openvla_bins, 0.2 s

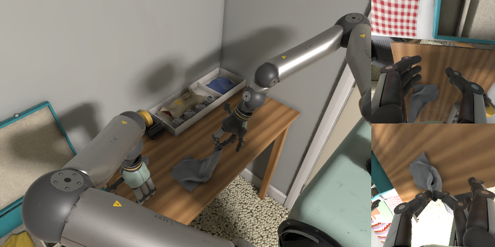R 128 78 995, -39 70 59, 86 4 51, 0, tips 0 -11 144, 23 78 145, 0 6 144, -23 78 145. L -157 216 868, -3 68 73, -72 -52 46, 49, tips 0 34 145, 23 -33 147, 0 -32 147, -23 -33 147. Base. Camera 886, -3 -72 -69

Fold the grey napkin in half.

140 132 136 124 132 131 0 128 128 128 128 128 128 128 128 128 128 128 128 128 128 128 128 128 128 100 128 128 128 128 128 128 128 128 128 128 128 128 128 128 128
